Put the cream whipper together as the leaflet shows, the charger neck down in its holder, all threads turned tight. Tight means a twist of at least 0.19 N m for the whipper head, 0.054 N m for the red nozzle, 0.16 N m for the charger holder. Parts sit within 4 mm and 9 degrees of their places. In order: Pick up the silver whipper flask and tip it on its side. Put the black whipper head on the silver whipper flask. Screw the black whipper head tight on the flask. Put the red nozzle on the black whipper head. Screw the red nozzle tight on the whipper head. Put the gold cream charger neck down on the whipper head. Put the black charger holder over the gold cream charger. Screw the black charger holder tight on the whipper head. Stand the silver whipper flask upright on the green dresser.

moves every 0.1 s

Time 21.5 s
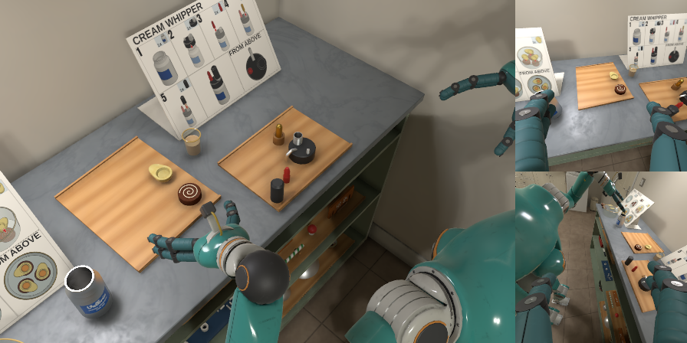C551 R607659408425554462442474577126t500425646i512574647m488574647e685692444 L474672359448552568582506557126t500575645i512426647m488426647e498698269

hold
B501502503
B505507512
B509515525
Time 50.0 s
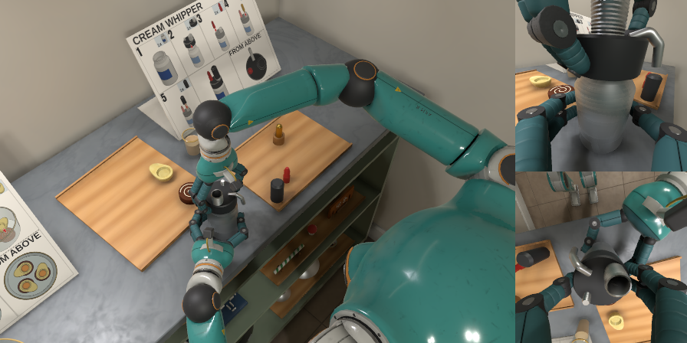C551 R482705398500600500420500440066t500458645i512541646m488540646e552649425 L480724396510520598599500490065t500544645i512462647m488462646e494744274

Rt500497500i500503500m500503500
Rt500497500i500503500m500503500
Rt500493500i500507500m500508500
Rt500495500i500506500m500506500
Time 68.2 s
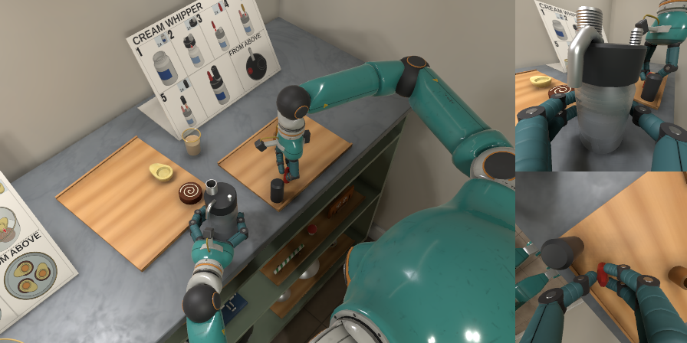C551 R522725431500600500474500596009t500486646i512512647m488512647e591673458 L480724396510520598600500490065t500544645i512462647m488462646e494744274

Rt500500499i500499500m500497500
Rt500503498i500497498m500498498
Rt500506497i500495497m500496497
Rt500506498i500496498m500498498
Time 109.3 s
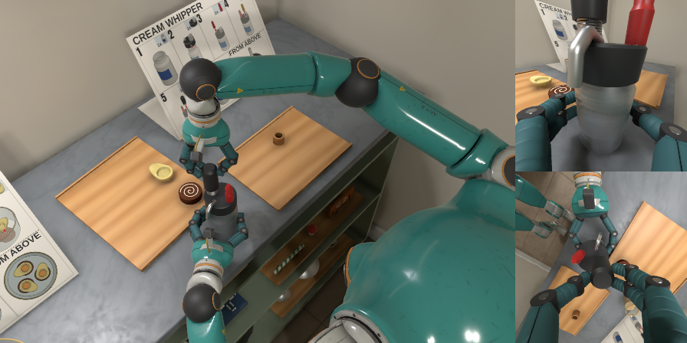C551 R478685401499600498401499513026t500479645i512522647m488520646e550643418 L480724396510520598600500490065t500544645i512462646m488462646e494744274

R499501499500513500500m500495499
R499501499500527500500
R499501499500542500500
R499501499500552500500t500508497
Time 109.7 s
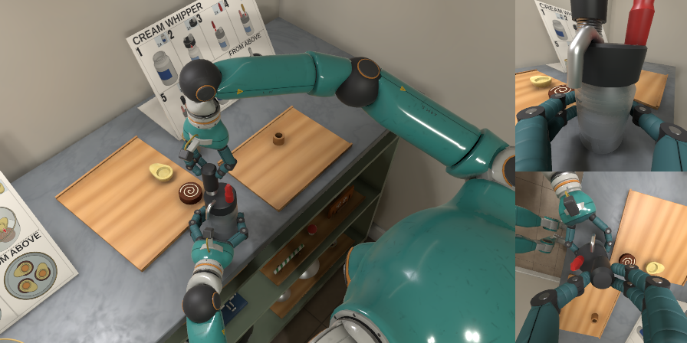C551 R478685401499600499408499540025t500479645i512522647m488520646e550642418 L480724396510520598600500490065t500544645i512462646m488462646e494744274

R499501499500557500500
R499501500499558500500
R499501500499558500500
R499501500500559499500
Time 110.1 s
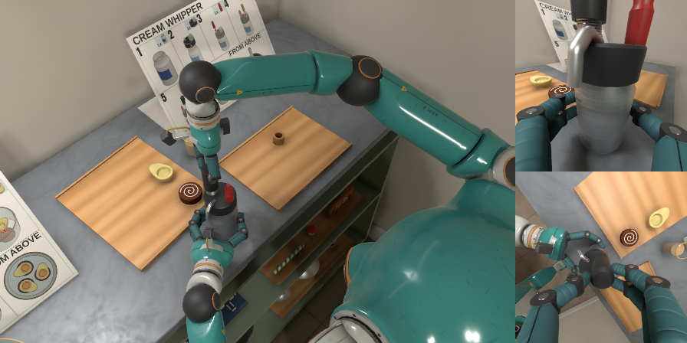C551 R478685400499600500469500595025t500479645i512522647m488520646e550641417 L480724396510520598600500490065t500544645i512462646m488462646e494744274

R498501500500558499500
R498501501499558500500e501493496
R499501502499558501500
R500500502499558500500
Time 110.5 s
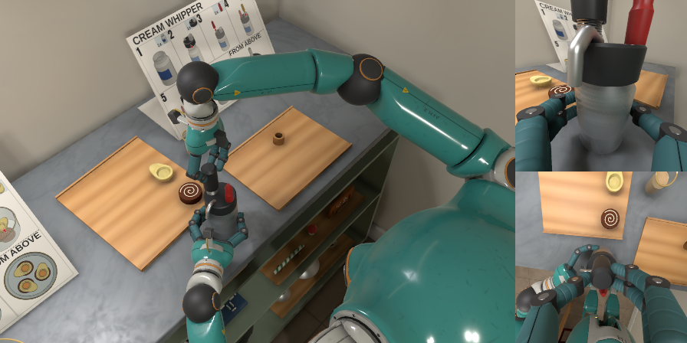C551 R478685400500600500561500579025t500479645i512522647m488520646e550638415 L480724396510520598600500490065t500544645i512462646m488462646e494744275

R499500501500558500500
R499501501500558500500
R500501501500558500500
R500500502499558500500
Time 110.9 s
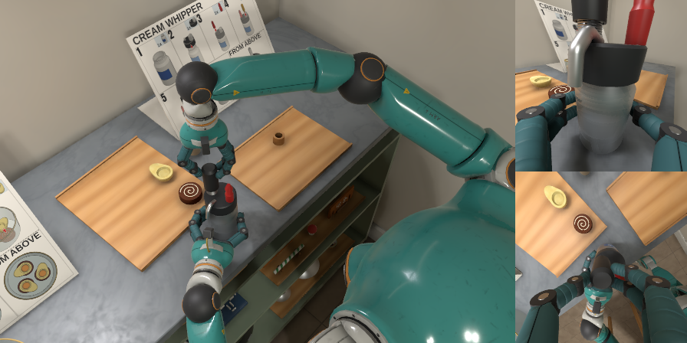C551 R478685400500600500600500504025t500479645i512521647m488520646e550636413 L480724396510520598600500490065t500544645i512462646m488462646e493744275

R500500502499558501500
R500501501500558501500
R501501501500557500500
R500500500499558500500
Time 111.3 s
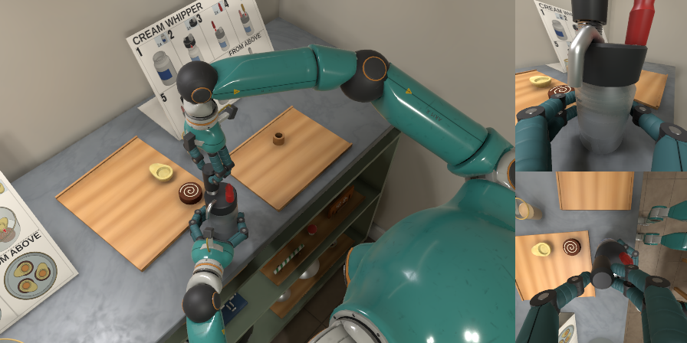C551 R478685401500600500568500427025t500479645i512521647m488520646e551634413 L480724396510520598599500490065t500544645i512462646m488462646e493744275

R500500501499558500500 Li500522495
R501501501500557500500e502491494
R501500500500558500500
R501500500500558500500
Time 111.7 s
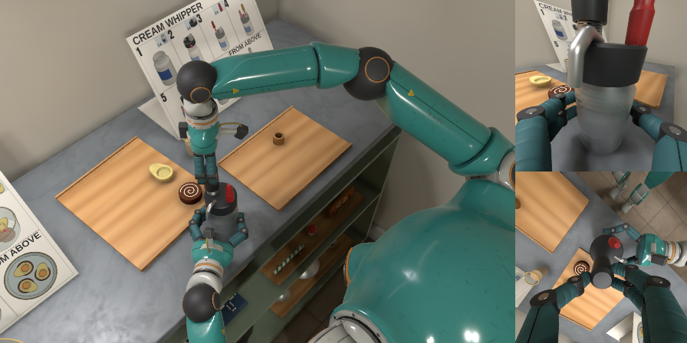C551 R478686401500600500489500401025t500479645i512522647m488520646e551631410 L480724396510520598599500490065t500544645i512462646m488462646e494744275

R501500500500558500500
R500500499500555501500
R500500499500547501500
R500500500500535500500t500506499i500495499m500496499
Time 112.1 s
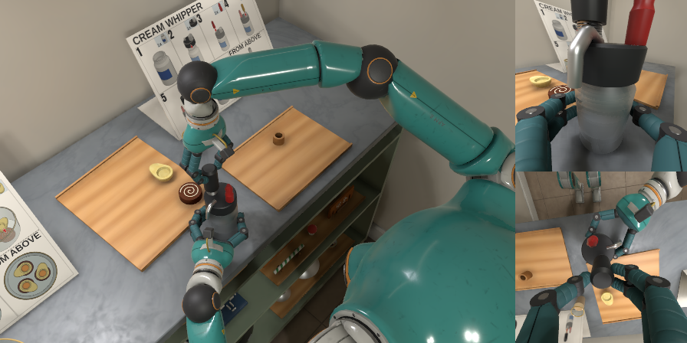C551 R478686401500600500421500439025t500479645i512522647m488520646e552629408 L480724396510520598599500490065t500544645i512462646m488462646e494744274

R500500500500520500500t500502500i500498500m500499500
Rt500499500i500501500m500501500
Rt500498500i500502500m500502500
R500501499500500500500t500497500i500504500m500504500
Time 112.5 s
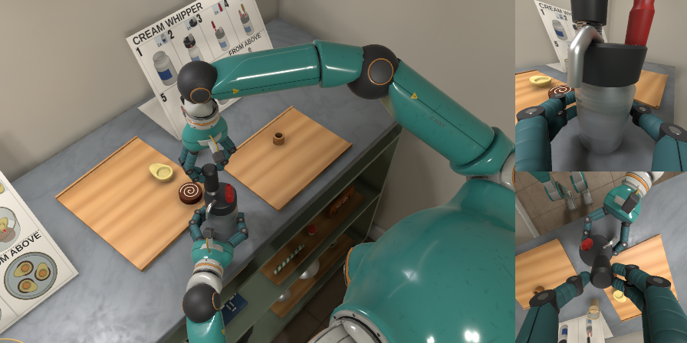C551 R478686401500600500411500454029t500477646i512523647m488521647e552628408 L480724396510520598600500490065t500544645i512462646m488462646e494744275

Rt500497500i500504500m500504500
R500500500
R500500501500499500500m500502500
R500500501500490500500t500499500
